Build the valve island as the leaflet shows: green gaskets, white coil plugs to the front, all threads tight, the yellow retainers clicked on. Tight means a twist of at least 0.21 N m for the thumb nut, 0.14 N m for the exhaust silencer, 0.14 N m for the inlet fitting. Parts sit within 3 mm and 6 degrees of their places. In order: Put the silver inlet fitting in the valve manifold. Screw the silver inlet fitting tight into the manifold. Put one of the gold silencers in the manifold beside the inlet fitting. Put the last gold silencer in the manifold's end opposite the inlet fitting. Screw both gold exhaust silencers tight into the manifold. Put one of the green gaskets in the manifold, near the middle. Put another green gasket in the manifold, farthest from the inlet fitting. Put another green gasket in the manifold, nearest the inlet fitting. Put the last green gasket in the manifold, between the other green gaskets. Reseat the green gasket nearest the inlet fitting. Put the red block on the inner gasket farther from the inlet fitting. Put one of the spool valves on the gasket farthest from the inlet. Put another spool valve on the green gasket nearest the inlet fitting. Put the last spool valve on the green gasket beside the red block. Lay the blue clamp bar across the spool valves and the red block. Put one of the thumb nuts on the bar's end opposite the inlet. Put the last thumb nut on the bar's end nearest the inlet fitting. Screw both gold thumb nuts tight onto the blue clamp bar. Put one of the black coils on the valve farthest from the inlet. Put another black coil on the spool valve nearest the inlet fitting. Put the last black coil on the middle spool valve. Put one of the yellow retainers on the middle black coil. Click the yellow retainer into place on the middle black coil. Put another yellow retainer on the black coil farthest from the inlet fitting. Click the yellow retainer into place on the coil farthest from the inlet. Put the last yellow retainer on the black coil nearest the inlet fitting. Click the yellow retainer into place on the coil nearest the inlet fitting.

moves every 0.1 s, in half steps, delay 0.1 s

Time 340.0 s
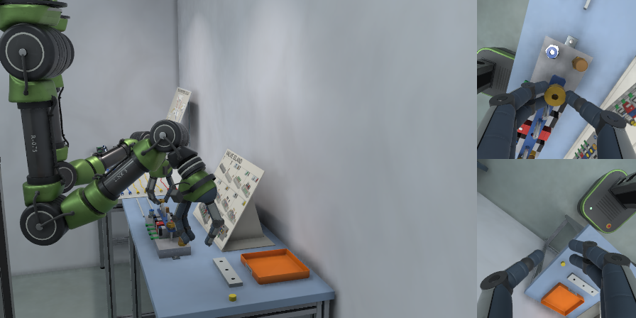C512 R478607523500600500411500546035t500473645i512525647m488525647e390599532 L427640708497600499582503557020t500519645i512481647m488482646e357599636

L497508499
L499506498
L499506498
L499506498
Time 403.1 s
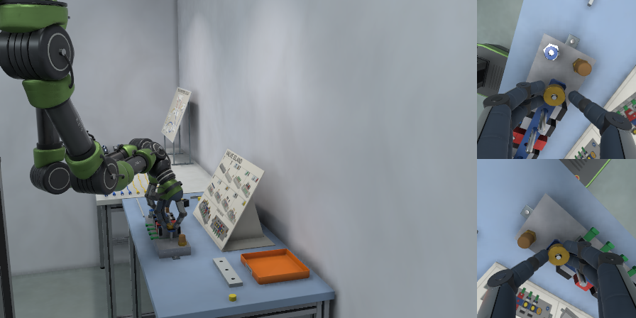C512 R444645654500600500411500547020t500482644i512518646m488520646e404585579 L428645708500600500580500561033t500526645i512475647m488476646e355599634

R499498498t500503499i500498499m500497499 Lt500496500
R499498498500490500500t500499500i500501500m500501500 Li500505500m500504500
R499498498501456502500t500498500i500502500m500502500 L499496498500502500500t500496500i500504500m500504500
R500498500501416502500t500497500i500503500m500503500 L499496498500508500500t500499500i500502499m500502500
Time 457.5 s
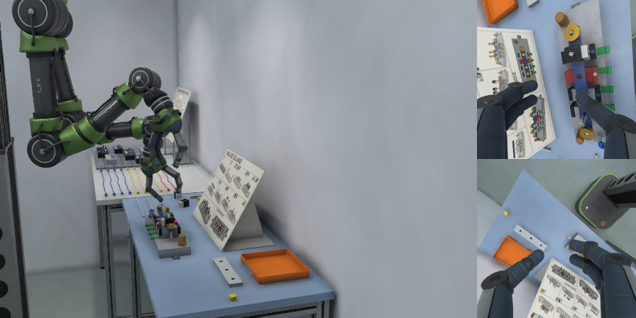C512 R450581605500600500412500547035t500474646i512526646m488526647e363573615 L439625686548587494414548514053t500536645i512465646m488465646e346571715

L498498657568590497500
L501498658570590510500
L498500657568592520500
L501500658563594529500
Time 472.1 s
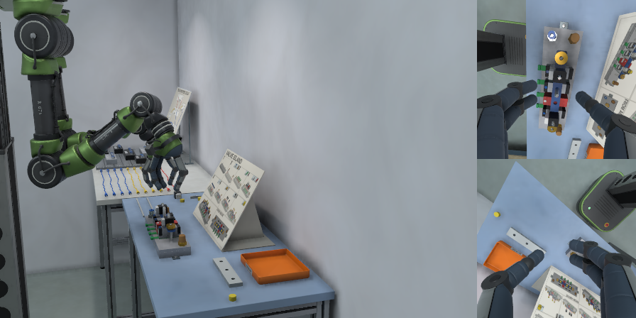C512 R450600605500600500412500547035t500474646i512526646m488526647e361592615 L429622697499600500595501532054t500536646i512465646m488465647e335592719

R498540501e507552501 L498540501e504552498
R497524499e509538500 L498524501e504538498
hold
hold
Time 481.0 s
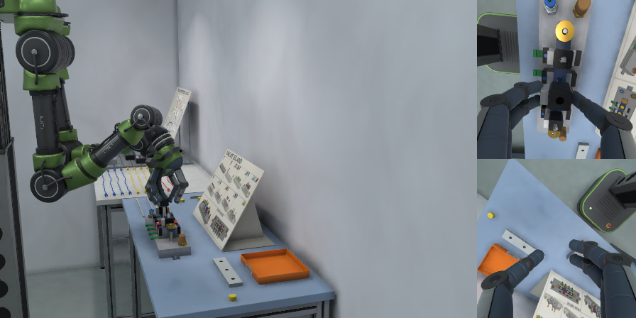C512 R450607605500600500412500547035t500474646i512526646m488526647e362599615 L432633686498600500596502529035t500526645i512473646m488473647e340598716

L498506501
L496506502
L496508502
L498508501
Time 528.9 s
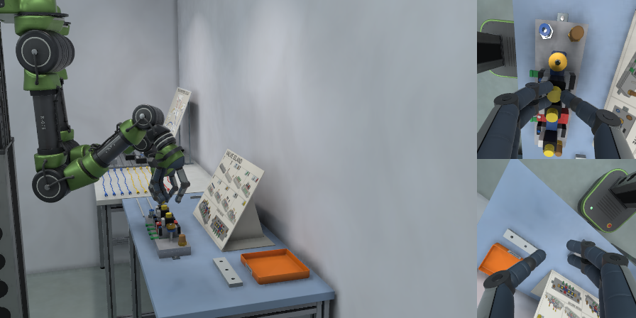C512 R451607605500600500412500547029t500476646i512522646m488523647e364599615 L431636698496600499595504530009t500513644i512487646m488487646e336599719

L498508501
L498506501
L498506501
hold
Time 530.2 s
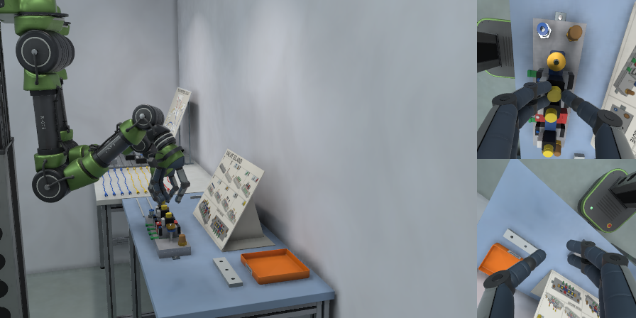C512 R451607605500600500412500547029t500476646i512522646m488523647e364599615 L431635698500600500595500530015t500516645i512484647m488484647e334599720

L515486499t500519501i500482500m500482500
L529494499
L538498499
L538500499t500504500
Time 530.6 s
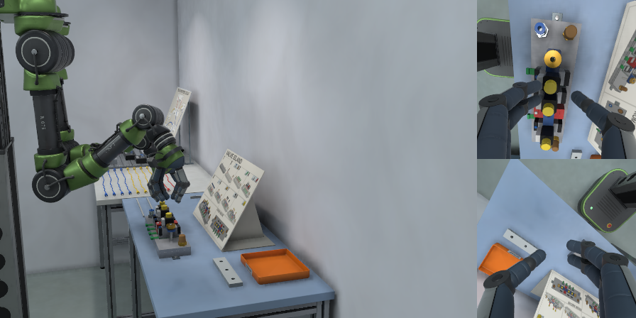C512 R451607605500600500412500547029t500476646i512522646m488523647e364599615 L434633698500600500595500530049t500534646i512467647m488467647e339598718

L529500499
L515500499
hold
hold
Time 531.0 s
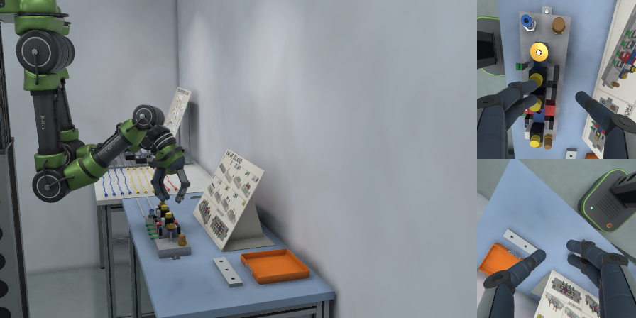C512 R451607605500600500412500547029t500476646i512522646m488523647e364599615 L439633697500600500595500530054t500536646i512465647m488465647e342598717

L498498501
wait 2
L499504503
L499508503
L497512504
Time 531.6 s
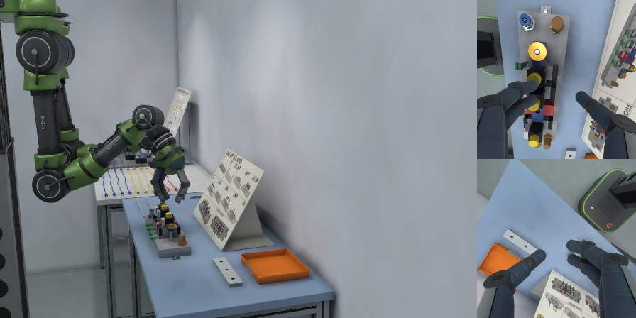C512 R451607605500600500412500547029t500476646i512522646m488523647e364599615 L440634698500600500595500530054t500536646i512465647m488465647e342598717

L498512501
L498516501
L498518501
L498518501
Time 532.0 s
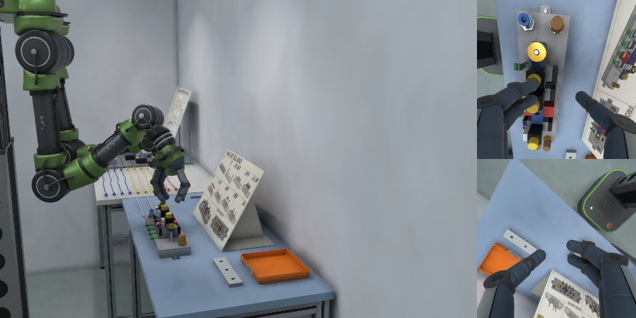C512 R451607605500600500412500547029t500476646i512522646m488523647e364599615 L440635698500600500595500530053t500536646i512466645m488465647e343598717

Li500499502
L496508502i500499503
L496500502
L496494502i500499503
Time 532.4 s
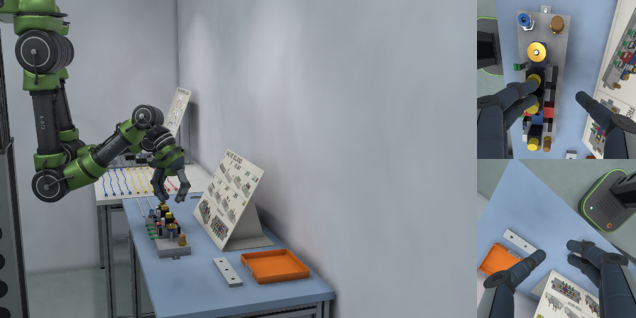C512 R451607605500600500412500547029t500476646i512522646m488523647e364599615 L440635698499600500595501530054t500536646i512465646m488465647e343598717

L496490500
L496490500
hold
Li500501499
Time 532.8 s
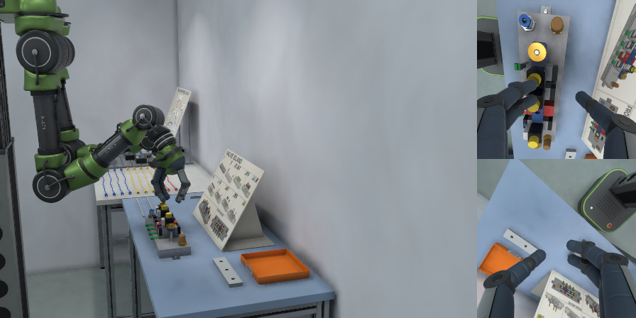C512 R451607605500600500412500547029t500476646i512522646m488523647e364599615 L440634698500600500595500530054t500536646i512464648m488465647e343598717

hold
hold
L489500501t500496500i500505500m500504500
L480500501t500488500i500512500m500512500
L467500501t500488500i500512500m500512500
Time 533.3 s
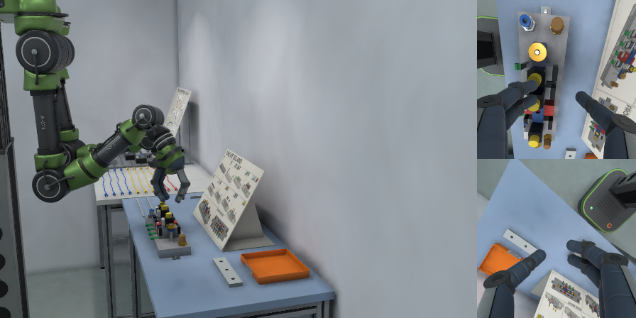C512 R451607605500600500412500547029t500476646i512522646m488523647e364599615 L439633698500600500595500530050t500534646i512467647m488467647e341598717

L458500501t500497499i500503499m500502499
L458500501t500492497i500507498m500506498
L467502501t500497499i500503499m500502499
L480508501t500491498i500507499m500507499
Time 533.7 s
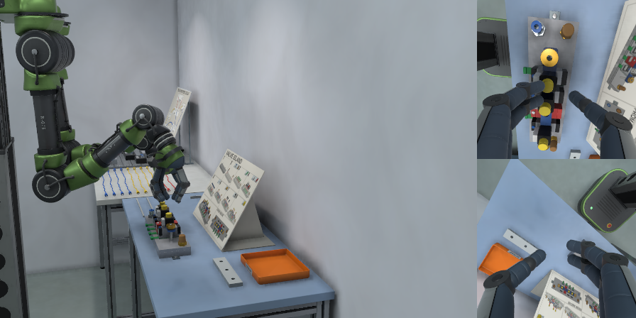C512 R451607605500600500412500547029t500476646i512522646m488523647e364599615 L433634698500600500595500530030t500524644i512477646m488476646e335599719

L491514500t500489497i500509498m500509498
L496518500t500488496i500510497m500510498
L498518501t500505502i500497501m500498501
L498514501
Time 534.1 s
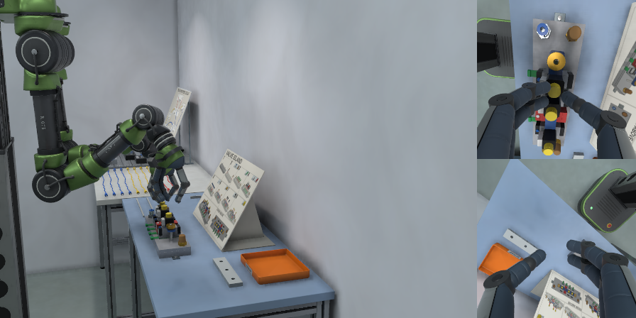C512 R451607605500600500412500547029t500476646i512522646m488523647e364599615 L431636698500600500595500530010t500512641i512486644m488485644e334599720

L498508501t500510504i500491503m500494502
hold
Li500498501
L497500499
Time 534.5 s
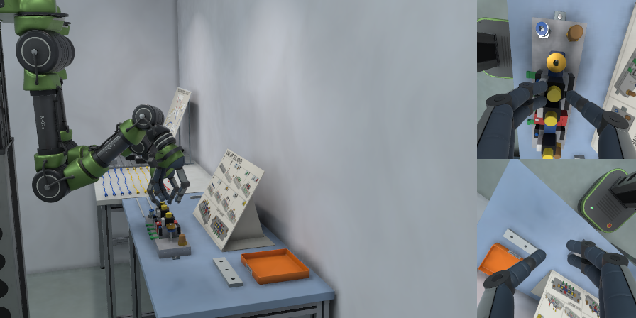C512 R451607605500600500412500547029t500476646i512522646m488523647e364599615 L431638698500600500595500530027t500523646i512478647m488479646e334599720

hold
Li500501500
Lt500496500i500505500m500503501
Lt500495500i500506500m500504501
Lt500495500i500506500
Lt500495500i500506500m500506500
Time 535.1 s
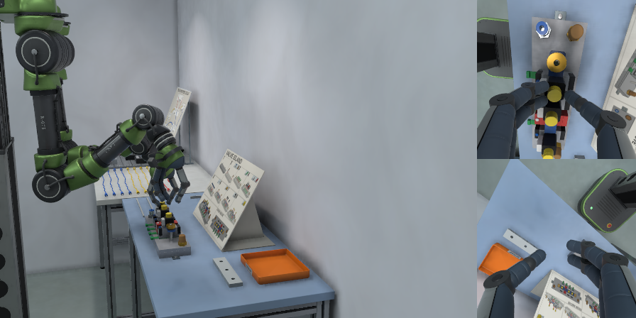C512 R451607605500600500412500547029t500476646i512522646m488523647e364599615 L431638698500600500595500530019t500519646i512483647m488482647e334599720

Lt500495500i500506500m500506500
Lt500495500i500506500m500506500
L498498501t500495500i500501499m500501499
Lt500497498i500504498m500503498
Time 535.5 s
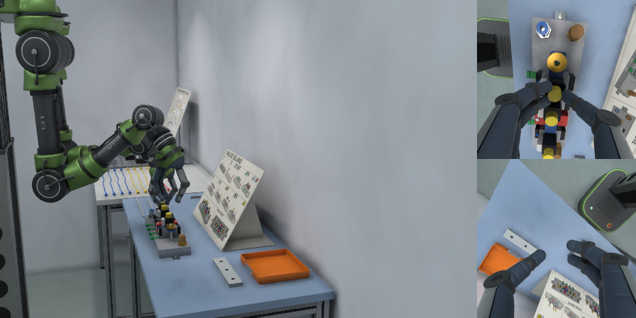C512 R451607605500600500412500547029t500476646i512522646m488523647e364599615 L431638698500600500595500530012t500514646i512485647m488485647e334599720

Lt500494497i500506497m500505497
L498498501t500492496i500509497m500509497
L498496501
L498494501m500508498
L498494501m500507498
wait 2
Lt500496499i500504499m500504499
Lt500501500i500501500m500501500
L498490501t500502500i500499500m500499500
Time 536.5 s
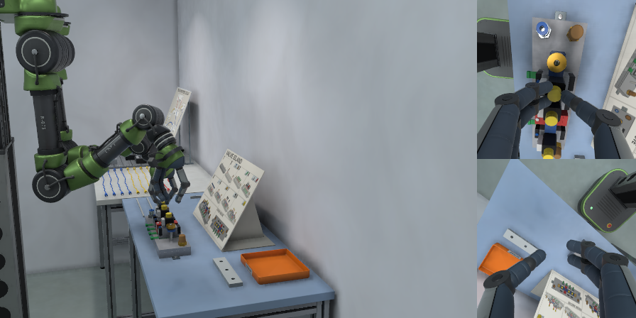C512 R451607605500600500412500547029t500476646i512522646m488523647e364599615 L431637698500600500595500530011t500514645i512486647m488486647e334599720

L498482501t500503500i500497500m500497500
L498474501t500503499i500496499m500496499
L498470501t500508500i500492499m500492499
L496470500t500515500i500485499m500485499
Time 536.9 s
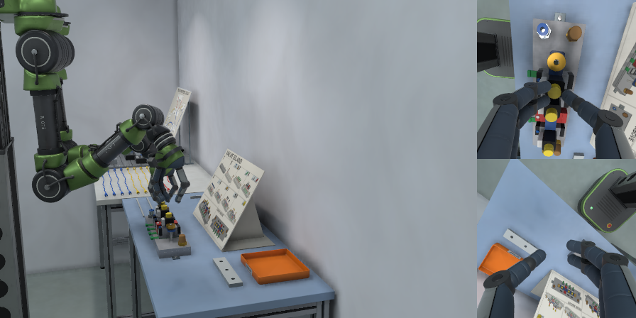C512 R451607605500600500412500547029t500476646i512522646m488523647e364599615 L431634698500600500595500530018t500517645i512483647m488483647e335599720

L496468500t500522501i500479500m500479500
L496456500t500526500i500475500m500474500
L496440500i500481500m500481500
L491424500504502496500
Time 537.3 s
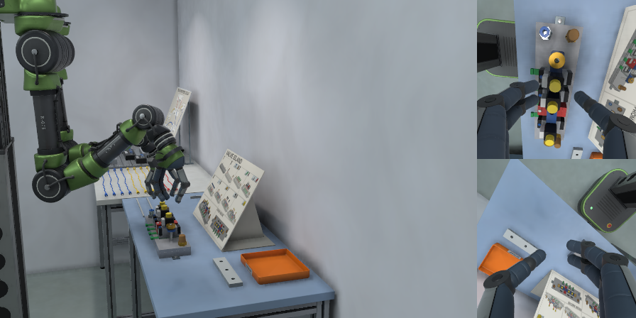C512 R451607605500600500412500547029t500476646i512522646m488523647e364599615 L431628698500600500595500530065t500542646i512460647m488459647e336599719

L484420499509506491500
L474432497520510486500
L465450497527514482500
L460472495529514481500
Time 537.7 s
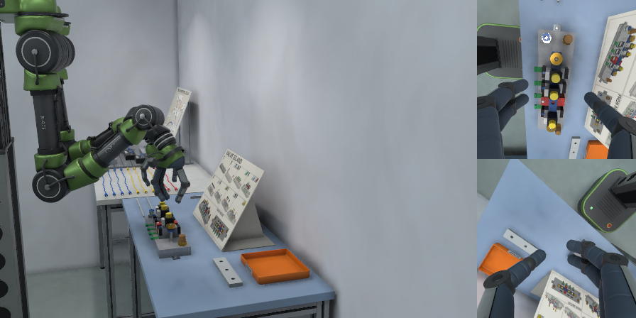C512 R451607605500600500412500547029t500476646i512522646m488523647e364599615 L428615698506600507596492526079t500549645i512453647m488453647e335599719

L461486497527514482500
L468496498521512485500
L478498500515508490500
L489500501508504494500
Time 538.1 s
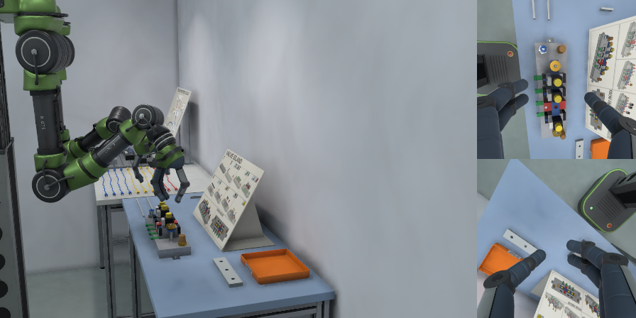C512 R451607605500600500412500547029t500476646i512522646m488523647e364599615 L422613698518596521596478516079t500549645i512452647m488453647e327599723

hold
hold
hold
hold
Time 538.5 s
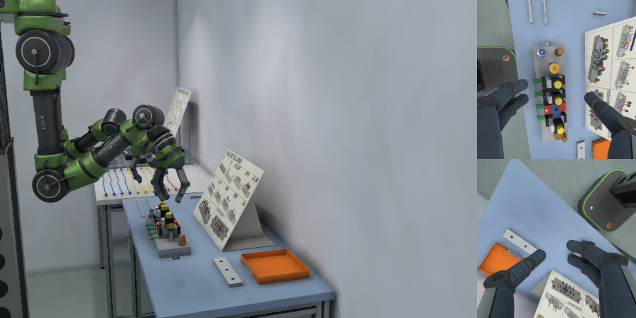C512 R451607605500600500412500547029t500476646i512522646m488523647e364599615 L422613698520595523596476514079t500549645i512452647m488453647e326599724

hold
hold
hold
hold
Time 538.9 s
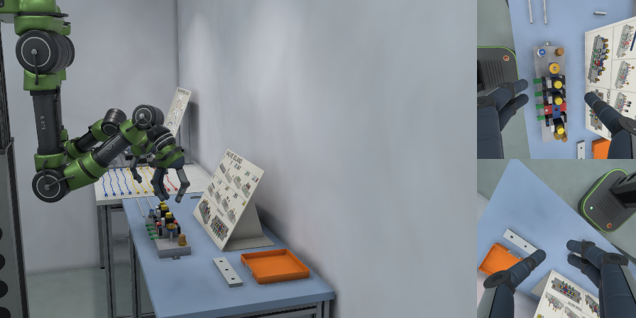C512 R451607605500600500412500547029t500476646i512522646m488523647e364599615 L422613698520595523596476514079t500549645i512452647m488453647e326599724

hold
hold
hold
hold
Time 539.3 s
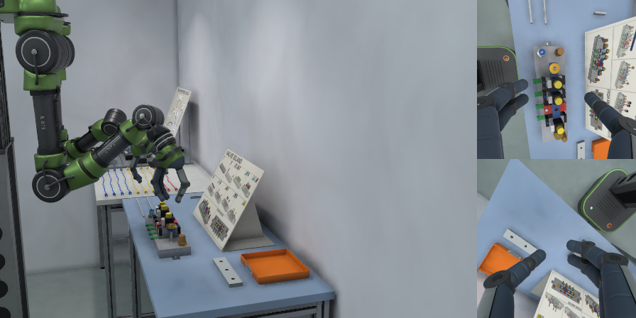C512 R451607605500600500412500547029t500476646i512522646m488523647e364599615 L422613698520595523596476515079t500549645i512452647m488453647e326599724

done
